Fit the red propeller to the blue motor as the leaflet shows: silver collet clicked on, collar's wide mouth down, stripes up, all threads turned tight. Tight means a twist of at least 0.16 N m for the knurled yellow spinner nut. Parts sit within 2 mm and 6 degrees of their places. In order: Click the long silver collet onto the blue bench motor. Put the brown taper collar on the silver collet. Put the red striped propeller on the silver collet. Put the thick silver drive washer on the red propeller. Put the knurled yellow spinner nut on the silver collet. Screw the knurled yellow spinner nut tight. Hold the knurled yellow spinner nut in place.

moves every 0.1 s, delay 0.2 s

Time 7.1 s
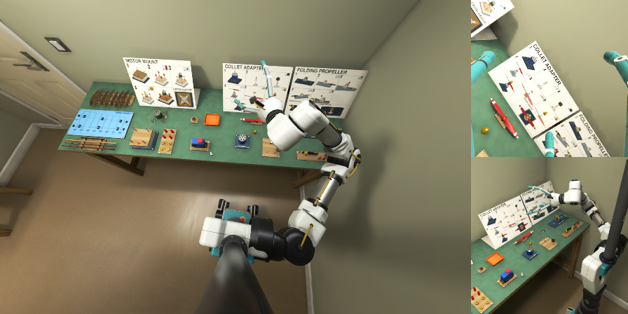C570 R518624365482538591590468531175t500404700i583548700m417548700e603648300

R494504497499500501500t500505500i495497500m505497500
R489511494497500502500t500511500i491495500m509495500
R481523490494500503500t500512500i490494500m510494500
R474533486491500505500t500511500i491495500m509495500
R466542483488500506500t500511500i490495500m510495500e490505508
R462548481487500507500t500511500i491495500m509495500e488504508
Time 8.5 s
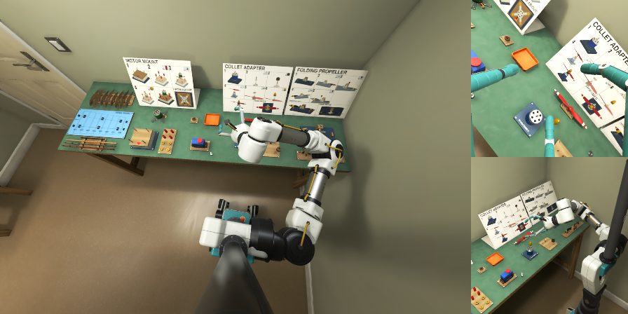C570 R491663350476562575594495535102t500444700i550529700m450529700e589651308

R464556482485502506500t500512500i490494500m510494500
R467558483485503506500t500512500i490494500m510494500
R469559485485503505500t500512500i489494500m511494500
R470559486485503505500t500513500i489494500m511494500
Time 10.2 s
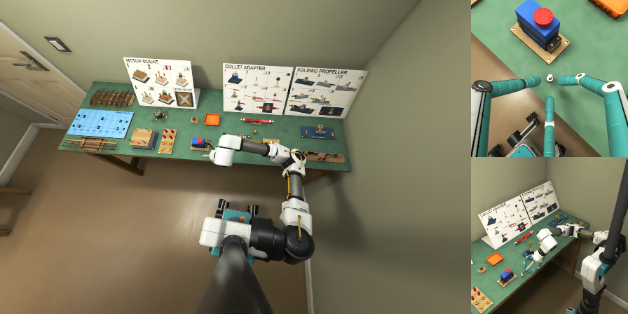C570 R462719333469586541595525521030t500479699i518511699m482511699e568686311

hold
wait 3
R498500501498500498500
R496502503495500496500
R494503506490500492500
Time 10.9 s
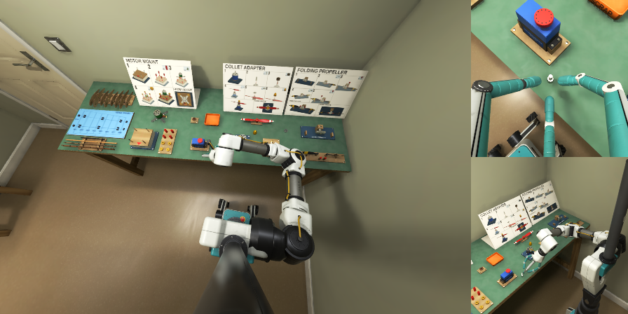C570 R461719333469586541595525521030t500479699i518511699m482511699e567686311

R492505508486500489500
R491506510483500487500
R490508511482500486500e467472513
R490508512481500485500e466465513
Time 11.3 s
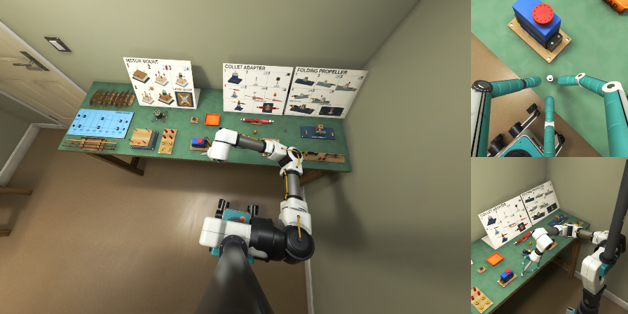C570 R461720335475591532596519518030t500479699i518511699m482511699e562683313

R490509512482501486500e466463511
R492512510484501488500e469471507
R494516507488500491500e476480504
R496521504493500495500e486491502
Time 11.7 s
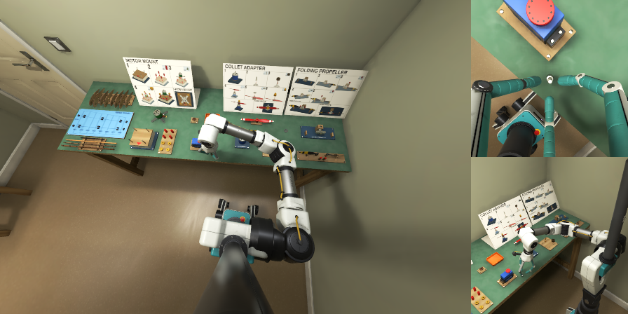C570 R459724337492599511599506515030t500479699i518511699m482511699e550673317

R498523502e494503500
R499519501e499508499
R500514500500500500500
hold
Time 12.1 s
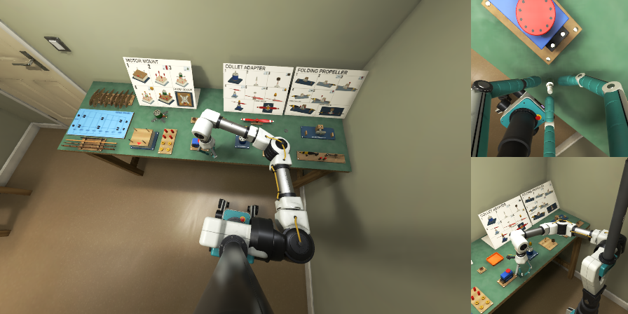C570 R458730338500600500599500515030t500479699i518511699m482511699e544668317

R499503499
hold
hold
R499498499
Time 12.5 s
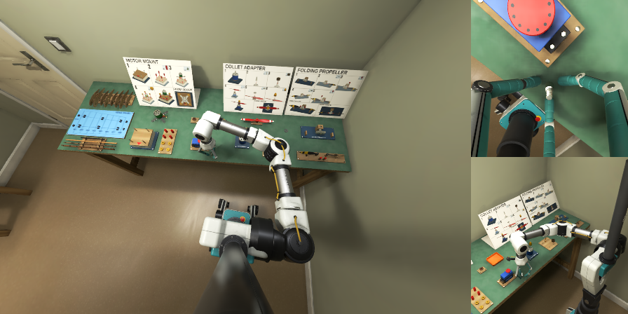C570 R458733339500600500599500515030t500479699i518511699m482511699e544670317

R499495499t500502501i498499501m502499501
Rt500504500i496498500m503498500
Rt500505500m504498500
Rt500506500i495497500m505497500
R499498500t500505500
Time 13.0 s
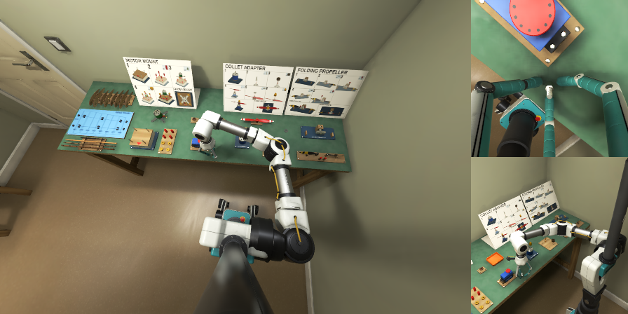C570 R458732338500600500599500515024t500482700i516509700m484509700e544670317

Rt500505500i496498500m504498500
Rt500505500i495497500m505497500
Rt500505500
Rt500505500i496497500m501500500
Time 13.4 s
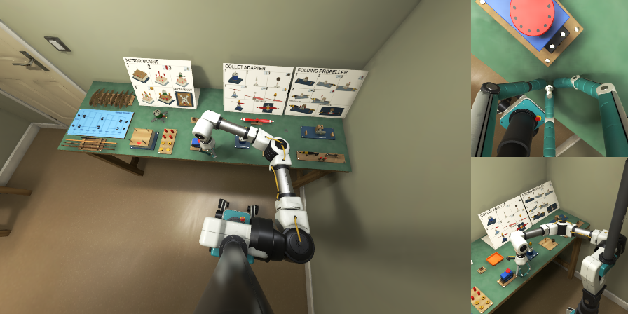C570 R458732339500600500599500515012t500489700i511507700m489507700e544669317

Rt500504498i495497497m505497497
Rt500507496i490494495m511494495
R499500499t500509496i487493494m514491494
Ri488494495m513492495
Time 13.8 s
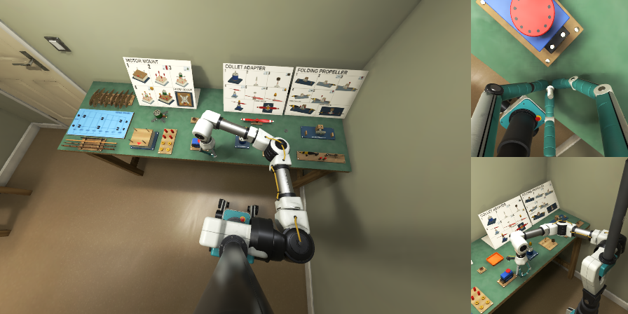C570 R458732339500600500599500515008t500491700i509505700m490506700e544669317

Rt500508497
Rm513493495
hold
hold
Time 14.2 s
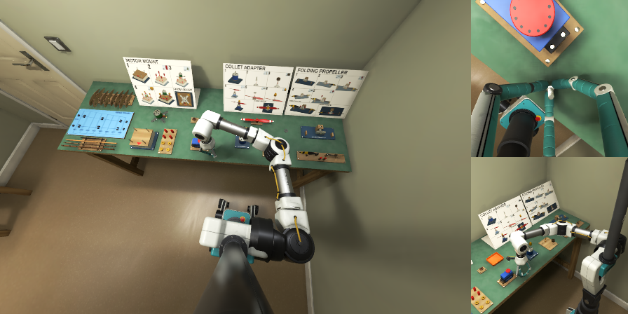C570 R458732339500600500599500515007t500492699i509505699m490505699e544669317

R499494499
R499488499
R501476500
R505467502
R515459506e514469503
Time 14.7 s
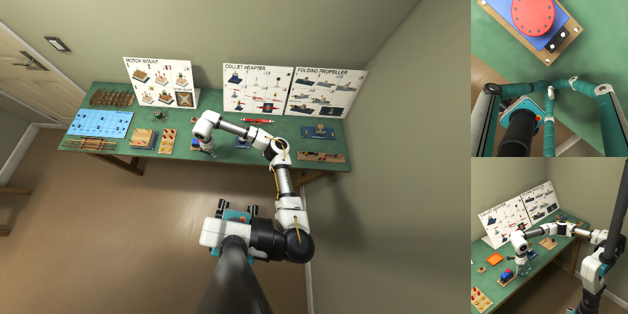C570 R458731338500600500599500515007t500492698i509505699m490505699e544669317

R526457511t500506498i487495495m514494495e522466503
R539460517
R549467522e540472498
R556474525e546474495
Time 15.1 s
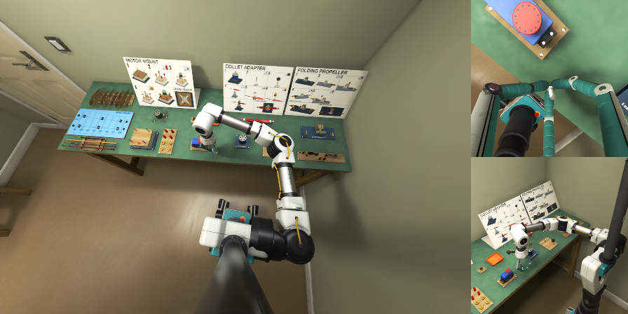C570 R462719341500600500599500515007t500492698i509505699m490505699e548660318

R559480526e546478493
R560487526m515495495
R560494528
R557498527
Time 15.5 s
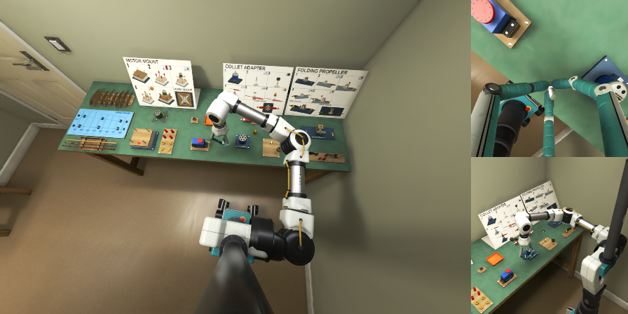C570 R480709349500600500599500515007t500492698i509505699m490505699e562651317

R551501524500500499500
R540502518i486496495
R527503512
R515502506
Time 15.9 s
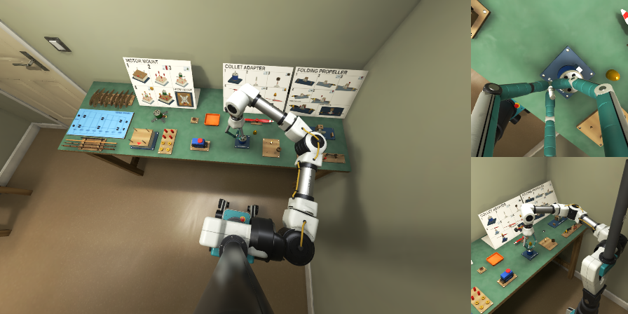C570 R499708358500600500599500515007t500492698i509505699m491507699e575650314

hold
hold
hold
hold
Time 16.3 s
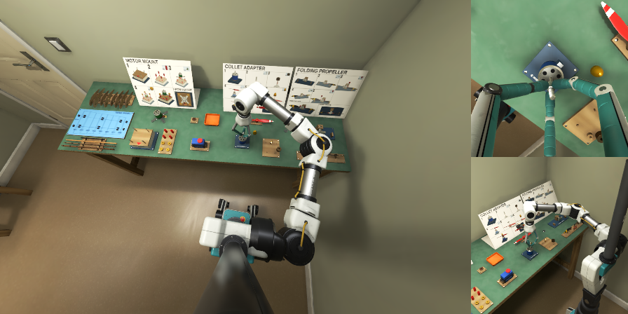C570 R507709361500600500599500515007t500492698i509506699m491507700e579651312

R497500500500500498500
R496502500501500496500
R496506500501500495500
R496508499
R499510499500500498500
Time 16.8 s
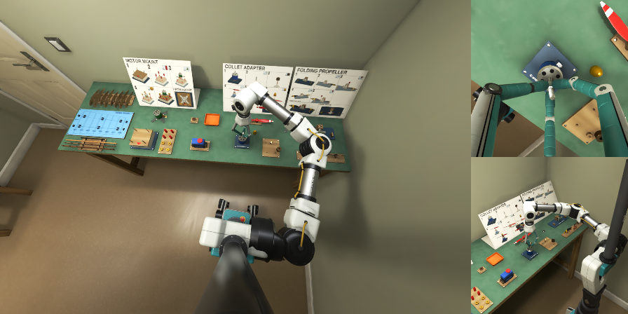C570 R506710362502600500599498515007t500492698i509506699m491507700e578650313

R500510499
R502508499t500505499i486496495m514492494
R502505499
hold
